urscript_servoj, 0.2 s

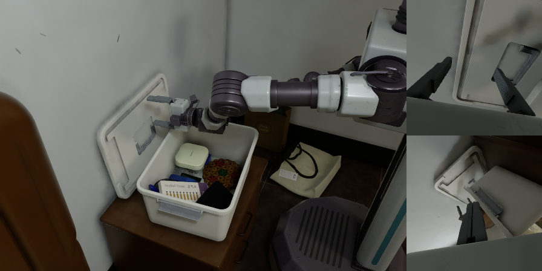R joints -1 43 -31 104 -7 0 -28, 518 -158 192, 77 60 -23, -44 23 -87, 0. L joints 87 15 -147 80 24 -66 33, 758 134 295, 99 0 -13, -13 0 -99, 93. Torso joints 567. Camera 161 1020 1072, 32 -69 -65, -91 -41 0
servoj([-0.0135, 0.7479, -0.5329, 1.8221, -0.1146, 0.0060, -0.4961]) # right
rq_move(255) # right
servoj([1.5245, 0.2615, -2.5697, 1.3910, 0.4244, -1.1439, 0.5779]) # left
rq_move(26) # left
set_torso([0.567])

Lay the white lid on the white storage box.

servoj([-0.0138, 0.7581, -0.5259, 1.8493, -0.1188, -0.0148, -0.4837]) # right
servoj([1.5436, 0.2697, -2.5628, 1.4156, 0.4146, -1.1488, 0.5755]) # left
set_torso([0.542])
